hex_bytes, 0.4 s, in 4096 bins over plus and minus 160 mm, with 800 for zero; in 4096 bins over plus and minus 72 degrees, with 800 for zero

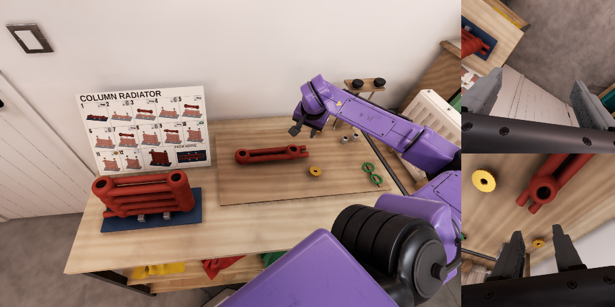R 260 531 520, 18 94 29, -84 -1 55, 40. L -540 235 74, 0 100 0, -84 0 -54, 94. Base. Head -33 52. Camera 695, 0 78 62, 100 0 0

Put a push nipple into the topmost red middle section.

53C539AC47AC79374093F800800800800800800000800800800800800
